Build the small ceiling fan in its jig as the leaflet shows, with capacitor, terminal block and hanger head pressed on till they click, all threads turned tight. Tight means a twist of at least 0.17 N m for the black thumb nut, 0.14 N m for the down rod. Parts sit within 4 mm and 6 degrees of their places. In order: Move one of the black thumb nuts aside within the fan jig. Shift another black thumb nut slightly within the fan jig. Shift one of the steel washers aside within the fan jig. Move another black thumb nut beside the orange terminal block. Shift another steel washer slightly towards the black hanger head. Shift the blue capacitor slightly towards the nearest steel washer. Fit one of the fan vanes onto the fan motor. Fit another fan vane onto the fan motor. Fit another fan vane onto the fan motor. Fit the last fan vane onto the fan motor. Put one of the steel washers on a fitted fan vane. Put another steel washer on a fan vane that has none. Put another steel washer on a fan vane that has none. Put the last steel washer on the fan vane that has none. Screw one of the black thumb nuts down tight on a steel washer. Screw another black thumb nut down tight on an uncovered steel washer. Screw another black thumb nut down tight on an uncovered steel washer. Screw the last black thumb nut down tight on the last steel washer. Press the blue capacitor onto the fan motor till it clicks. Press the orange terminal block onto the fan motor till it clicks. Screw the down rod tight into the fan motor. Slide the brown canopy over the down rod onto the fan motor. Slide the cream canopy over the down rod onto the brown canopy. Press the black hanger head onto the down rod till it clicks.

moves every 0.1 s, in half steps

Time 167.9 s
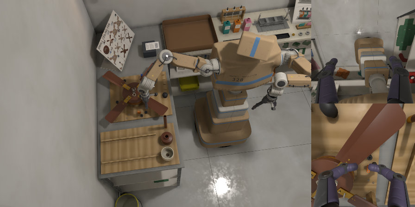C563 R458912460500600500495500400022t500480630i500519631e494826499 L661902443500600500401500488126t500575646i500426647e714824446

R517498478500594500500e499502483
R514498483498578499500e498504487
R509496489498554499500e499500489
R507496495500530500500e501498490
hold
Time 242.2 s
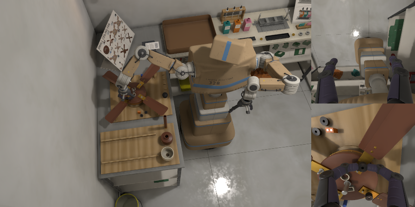C563 R419918476500600500400500509016t500482630i500515631e458821507 L621902438500600500401500488126t500575646i500426647e673824441

R503494503500486500500t500499500i500501500
R503492503499474502500t500497500i500503500
R502494504499452502500t500495500i500504499
R502496501500428500500t500495500i500506499
R502496501500406500500t500498500i500504499
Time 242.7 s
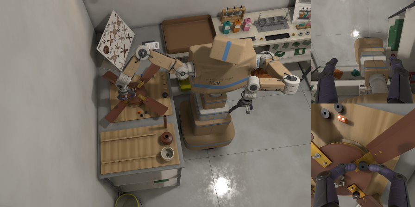C563 R419918476500600500406500466028t500477630i500521631e459819506 L621902438500600500401500488126t500575646i500426647e673824441

R503496503500392500500
R503496503500384500500t500501500
R503498503500382500500e508478470
R503498503500380500500
R502496501500384500500
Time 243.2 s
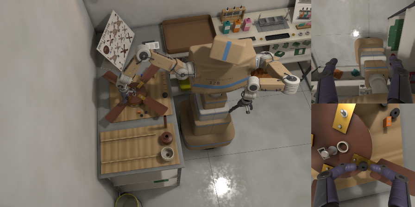C563 R420918476500600500486500401028t500477630i500522630e461813500 L621902438500600500401500488126t500575646i500426647e673824441

R502496501500382500500
R500496503500382500500
R502496504499380502500
R503496503497382500500
R503496503500382500500
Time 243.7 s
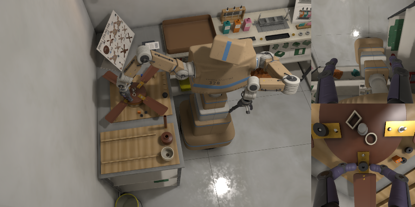C563 R420917476500600500582500442028t500477630i500522630e463810494 L621902438500600500401500488126t500575646i500426647e673824441

R502496501500382500500
R502496501500382500500e504494461
R500496503500382500500
R503498503500380500500
R503498503499382502500
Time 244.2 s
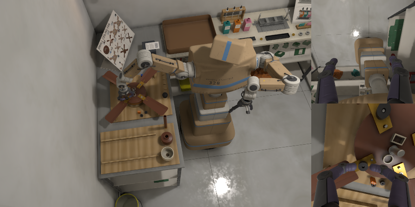C563 R420918476500600500588500547028t500477630i500522630e464808484 L621902438500600500401500488126t500575646i500426647e673824441

R502496504499384502500
R500496503500382500500
R500496503500382500500
R502496501500380500500
R502496501499382502500
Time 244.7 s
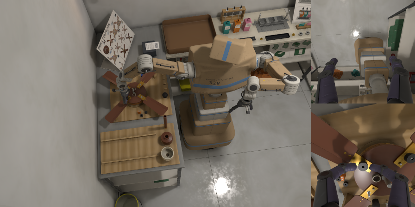C563 R419917476500600500497500600028t500477630i500522630e465808476 L621902438500600500401500488126t500575646i500426647e673824441

R503496503500380500500
R503496503500384500500
R502498501498384499500
R500498503498380499500e498520469
R502498504500388500500
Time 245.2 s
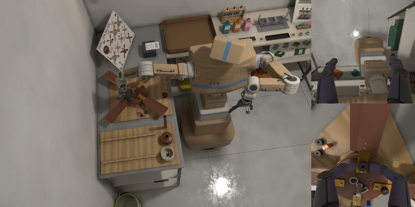C563 R420917476500600500410500544028t500477630i500522630e466811468 L621902438500600500401500488126t500575646i500426647e673824441

R503500503500412500500
R503500503500440500500
R500498503498470499500
hold
hold
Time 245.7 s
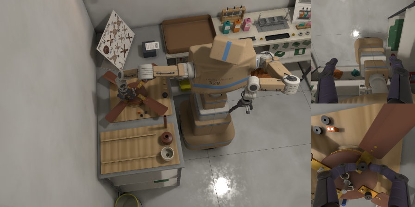C563 R419918476500600500400500508028t500477630i500522630e466814465 L621902438500600500401500488126t500575646i500426647e673824441

hold
R503498503499504502500t500505500i500495500
R503498503499508502500
R502496501500516500500
R502496501500526500500t500502500i500495500
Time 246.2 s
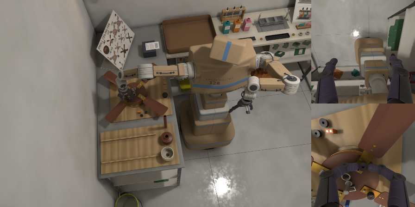C563 R420918476500600500401500517020t500482630i500518630e466813466 L621902438500600500401500488126t500575646i500426647e673824441

R502496501500548500500t500497500
R502496501500572500500t500499500i500499500
R502498501500596500500t500505497i500491495
R503498503500610500500t500512493i500483489
R503496503500616500500t500515491i500478485
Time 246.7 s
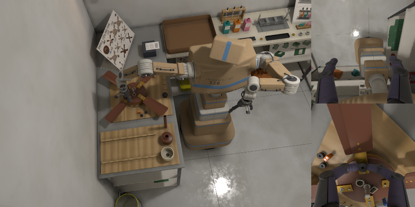C563 R419918476500600500444500583017t500482629i500516630e465811471 L621902438500600500401500488126t500575646i500426647e673824441

R503496503500616500500
R503496503500618500500t500515492i500477486
R503496503500620500500
R502496501500620500500
R502496501500616500500i500476485
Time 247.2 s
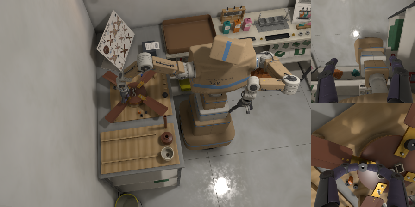C563 R420918476500600500549500587017t500483629i500516630e465808479 L621902438500600500401500488126t500575646i500426647e673824441

R502496501500616500500e497500521
R502496501500618500500
R502496501500620500500
R502496501500620500500
R502496501500618500500
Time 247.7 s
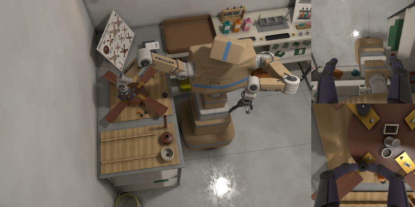C563 R420918476500600500600500497016t500483630i500516630e464808487 L621902438500600500401500488126t500575646i500426647e673824441

R502498501500620500500
R500498503500618500500
R500496503500620500500
R500496503500620500500
R500498503500620500500e493512520
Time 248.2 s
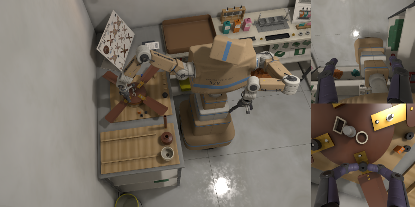C563 R420918476500600500542500409016t500483630i500516631e462811496 L621902438500600500401500488126t500575646i500426647e673824441

R500498503500616500500
R500496503500618500500
R500496503500620500500
R500498503500616500500
R502498504500618500500
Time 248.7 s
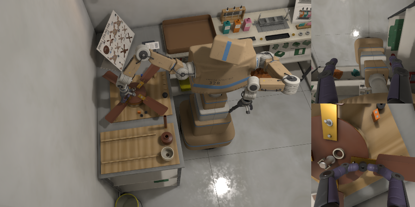C563 R420918476500600500439499420016t500483630i500516631e460815502 L621902438500600500401500488126t500575646i500426647e673824441

R502498504500620500500
R502498504500620500500
R502496504500612500500
R503496503500586500500
R503496503500554500500
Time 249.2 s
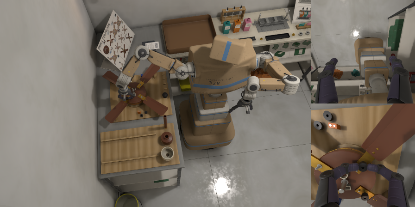C563 R419918476499600500400499502016t500483630i500516631e458821508 L621902438500600500401500488126t500575646i500426647e673824441

R503496503498526499500
hold
hold
Rt500511494i500481489
R503496503500496500500t500504498i500493497
R503494503500486500500t500499500i500501500e501492490
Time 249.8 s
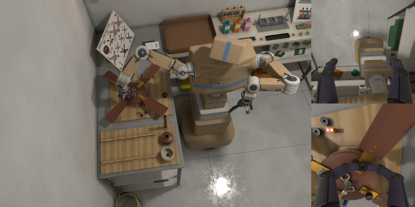C563 R419918476500600500400500509017t500483630i500516631e458822508 L621902438500600500401500488126t500575646i500426647e673824441

R503494503500474500500t500497500i500503500
R503494503500450500500t500495500i500505500
R502496501500426500500t500495500i500505500
R502496501500404500500t500498500i500504500
R502496501500392500500i500501500
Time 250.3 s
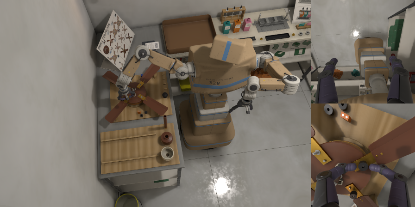C563 R420918476500600500410500457028t500477630i500522631e459818505 L621902438500600500401500488126t500575646i500426647e673824441

R503496503500382500500
R503498503498382499500
R502498501498382499500e508480473
R500496503499382502500
R503496503499382502500
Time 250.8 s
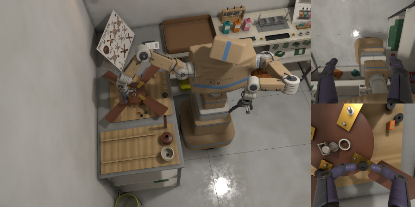C563 R420918476500600500498500400028t500478630i500522631e461812499 L621902438500600500401500488126t500575646i500426647e673824441

R502496501500384500500
R500496503500382500500
R500496503500382500500
R503496503500382500500
R503496503499382502500
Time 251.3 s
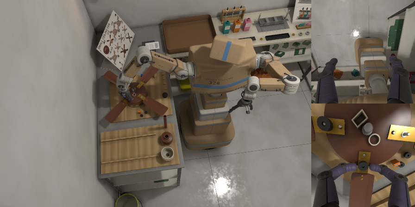C563 R420917476500600500588500452028t500478630i500522631e463809492 L621902438500600500401500488126t500575646i500426647e673824441

R503498503499382502500
R502498501500380500500e506496460
R502496501500382500500
R500496503500384500500
R502496504500380500500
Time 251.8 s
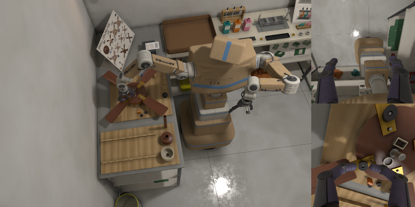C563 R420918476500600500582500557028t500478630i500522631e465808483 L621902438500600500401500488126t500575646i500426647e673824441

R503498503499384502500
R503498503499384502500
R500496503500384500500
R500496503500382500500
R502496501500382500500
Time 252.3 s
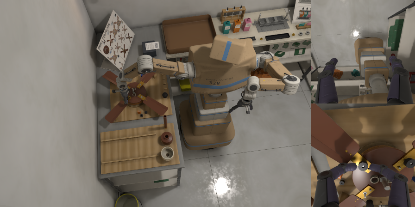C563 R420918476500600500487500599028t500478630i500522631e466809475 L621902438500600500401500488126t500575646i500426647e673824441

R503496503500382500500
R503498503500384500500
R502498504498384499500
R500498503498386499500
R502500501500412500500
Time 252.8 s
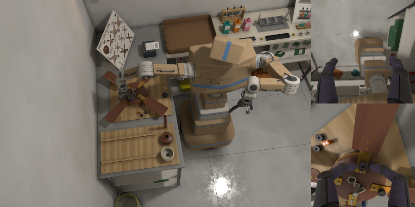C563 R420918476500600500406500535028t500478630i500522631e466812467 L621902438500600500401500488126t500575646i500426647e673824441

R502500501500442500500
R503498503500472500500
hold
hold
hold
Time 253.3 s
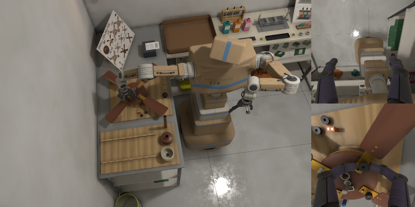C563 R420918476500600500400500508028t500478630i500522631e466813465 L621902438500600500401500488126t500575646i500426647e673824441

R500496503500504500500t500505500i500494499
R502498501500508500500
R502498501497516500500t500504500i500495500
R502496501497526500500t500498500i500499500e499502502
R503496503500548500500t500503497i500491495
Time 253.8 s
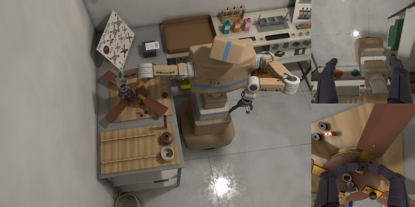C563 R420918476500600499403500524020t500481630i500518631e466813466 L621902438500600500401500488126t500575646i500426647e673824441

R503498503500572500500t500510494i500482490
R503496503500594500500t500515491i500477485
R503496503500610500500t500513493
R503496503500618500500t500515492i500477486
R502496501500620500500
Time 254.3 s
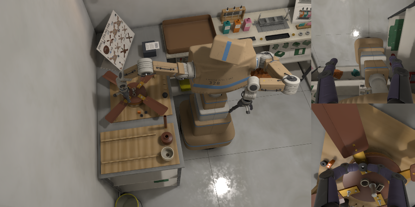C563 R420918476500600500462500593017t500483629i500516630e465810472 L621902438500600500401500488126t500575646i500426647e673824441

R502496501500618500500
R502496501500620500500i500476485
R502496501500620500500
R502496501500616500500
R502496501500620500500
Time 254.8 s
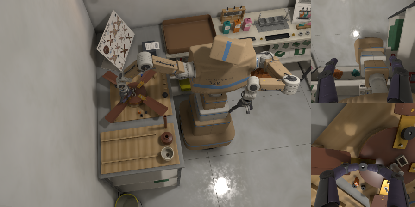C563 R420918476500600500565500576017t500483629i500516630e465808481 L621902438500600500401500488126t500575646i500426647e673824441

R502496501500618500500
R502496501500620500500
R502496501500618500500
R502496501500618500500e494506522
R502496501500616500500
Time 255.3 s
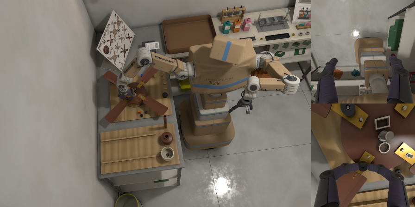C563 R420918476500600500597500476017t500483630i500516631e463809489 L621902438500600500401500488126t500575646i500426647e673824441

R502496501500618500500
R500496503500620500500
R502496504500620500500
R503496503500618500500
R503496503500616500500
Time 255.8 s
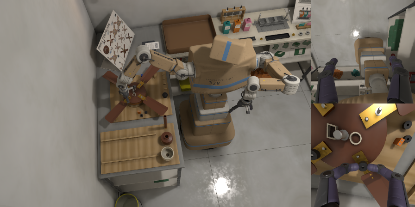C563 R420918476500600500522500403017t500483630i500516631e462812497 L621902438500600500401500488126t500575646i500426647e673824441

R503496503500618500500
R503496503500618500500e491518519
R503496503500620500500
R503496503500620500500
R503496503500618500500
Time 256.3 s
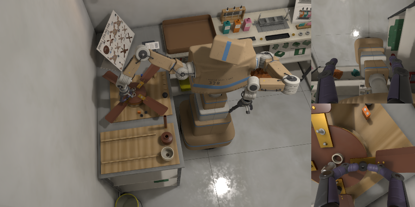C563 R419918476500600500423500436017t500483630i500516631e460817503 L621902438500600500401500488126t500575646i500426647e674824441

R503496503499620502500
R503496503499612502500
R503496503498584499500e493514505
R503496503498554499500
R503496503500526500500
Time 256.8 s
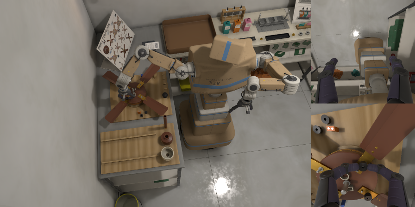C563 R420918476500600500400500508017t500483630i500516631e458821508 L621902438500600500401500488126t500575646i500426647e674824441

hold
hold
Rt500511494i500481488
R503494503500496500500t500504498i500493497
R503494503500486500500t500499500i500501500
R502492501500474500500t500497500i500503500
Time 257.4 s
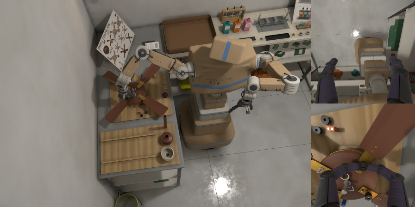C563 R420918476500600500400500505018t500482630i500517631e458821507 L621902438500600500401500488126t500575646i500426647e674824441

R502492501500452500500t500495500i500505500
R502494501499428502500t500495500i500505499
R502498501500406500500t500497500i500503499
R502498501500388500500t500499500i500501500
R502498501500382500500
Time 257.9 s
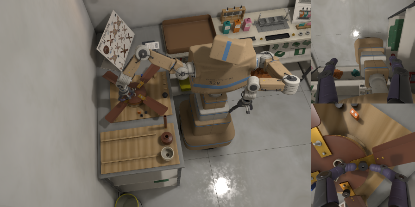C563 R420918476500600500421500438029t500477630i500522630e459817504 L621902438500600500401500488126t500575646i500426647e673824441

R503496503500382500500
R502496504500382500500
R500496503500382500500e508482470
R502496501500382500500
R503496503500380500500
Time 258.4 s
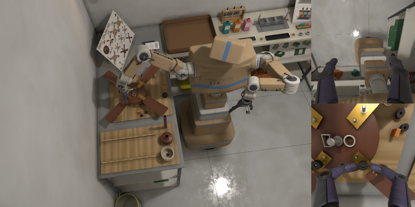C563 R420918476500600501520501402029t500477630i500522631e462812497 L621902438500600500401500488126t500575646i500426647e673824441

R503496503497384500500
R502496501498384499500
R500498503500380500500
R502498501499384502500
R503496503499382502500e507492464
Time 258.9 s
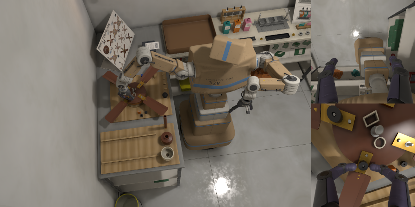C563 R420918476500600500596500473029t500477630i500522631e463809490 L621902438500600500401500488126t500575646i500426647e673824441

R502496504500384500500
R502496501500382500500
R502496501499380502500
R502496504499382502500
R502496504500384500500
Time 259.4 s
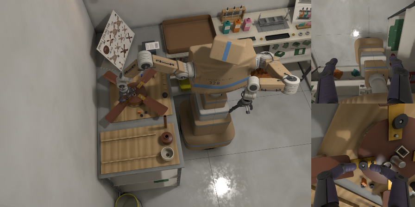C563 R420917476500600500568500573029t500477630i500522631e465808481 L621902438500600500401500488126t500575646i500426647e673824441

R500498503500382500500
R502498501500382500500
R503496503499380502500
R503496503499382502500
R502496501500380500500
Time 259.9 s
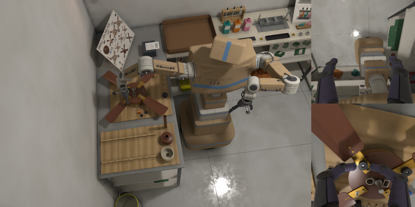C563 R420917476499600500465500594029t500477630i500522631e466809473 L621902438500600500401500488126t500575646i500426647e673824441

R500498503500384500500
R502498504500380500500
R503498503500386500500
R502500501498412499500
R500500503498440499500
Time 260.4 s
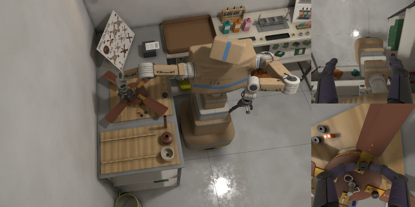C563 R420918476500600500402500520029t500477630i500522631e466813466 L621902438500600500401500488126t500575646i500426647e673824441

R502500504500472500500
hold
hold
R502496501
Rt500506500i500495500
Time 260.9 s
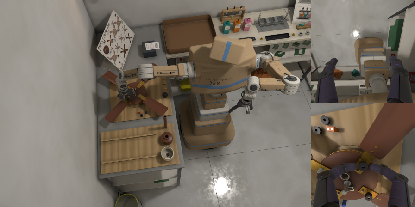C563 R420918476500600500400500508028t500477630i500522631e466813466 L621902438500600500401500488126t500575646i500426647e673824441

R502496501500504500500
R502496501500508500500i500495500
R502496501499516502500t500498500i500495500
R502496501499526502500t500500499i500495498
R503496503500548500500t500507495i500487492e498500506
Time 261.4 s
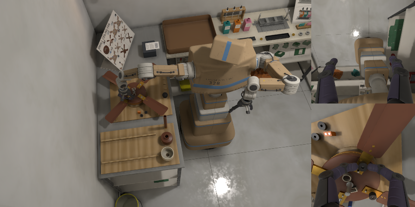C563 R419918476499600500403499524020t500481630i500517631e466813466 L621902438500600500401500488126t500575646i500426647e673824441

R503498503498572499500t500511494i500483489
R503496503500596500500t500508496i500486492
R503496503500612500500t500509496i500485491
R503496503500616500500t500510495i500482490
R503496503500618500500t500512494i500480488
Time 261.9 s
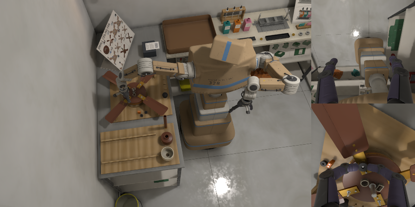C563 R419918476500600500463500593017t500482629i500516630e465810472 L621902438500600500401500488126t500575646i500426647e673824441

R503496503500618500500t500513492i500478485
R503496503500618500500
R502496501500620500500t500515492i500476485
R502496501500620500500
R502496501500618500500
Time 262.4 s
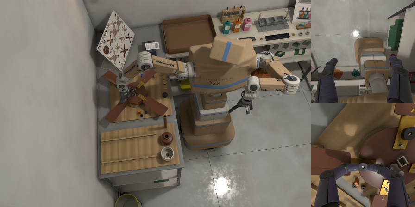C563 R420918476500600500566500575017t500483629i500516631e465809481 L621902438500600500401500488126t500575646i500426647e673824441

R502496501500616500500e494500522
R502496501500618500500
R502496501500618500500
R502496501500620500500
R502496501500618500500
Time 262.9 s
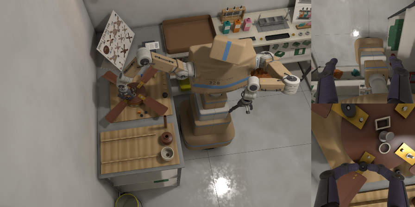C563 R420918476500600500597500475017t500483629i500516631e463809489 L621902438500600500401500488126t500575646i500426647e673824441

R502496501500620500500
R502496501500618500500
R502496501500618500500
R502496501500620500500
R502496501500618500500e493514518
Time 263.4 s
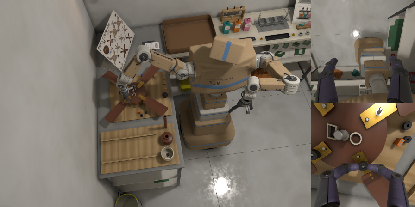C563 R420918476500600500523500403017t500483629i500516631e461812497 L621902438500600500401500488126t500575646i500426647e673824441

R502496501500620500500
R502496501500620500500
R502496501500618500500
R500496503500618500500
R500496503500618500500
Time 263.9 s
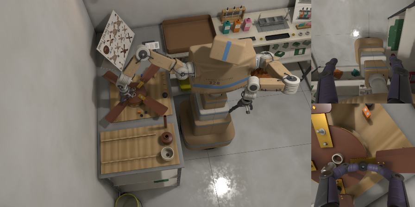C563 R420918476500600500424500435017t500483630i500516631e460817503 L621902438500600500401500488126t500575646i500426647e673824441

R502496501500620500500
R503496503500614500500i500475483
R503496503499586502500
R503496503500554500500
R503496503498526499500
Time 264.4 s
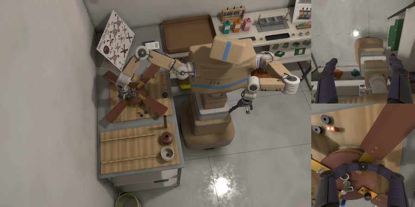C563 R419918476500600500400500508017t500483630i500516631e458822508 L621902438500600500401500488126t500575646i500426647e673824441

Rt500511494i500480487
Rt500508496i500485491
Rt500506497i500487493
Rt500505497i500489494
Rt500502499i500496498
R503494503500496500500t500499500i500501500
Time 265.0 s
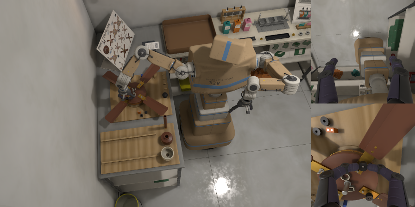C563 R420918476500600500400500510017t500482630i500517631e458822508 L621902438500600500401500488126t500575646i500426647e673824441

R503492503502486501500t500497500i500503500
R502490501500474500500t500495500i500504499
R502492501499452502500i500505499e505484486
R500494503499430502500i500503499
R503496503500406500500i500501500
